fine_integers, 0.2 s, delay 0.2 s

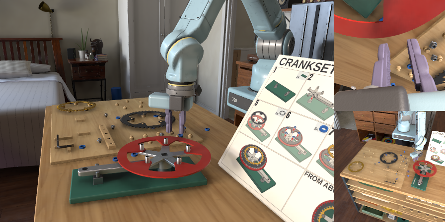R 551 249 907, 1 1 -100, 78 -62 0, 22. Base. Camera 822 866 1156, -34 -89 -29, -93 35 1
55085,24852,90712,-28295,-13632,-197,2162,0,0,0

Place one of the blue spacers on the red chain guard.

53781,25925,90928,-28294,-13638,-204,2162,11,24,-1
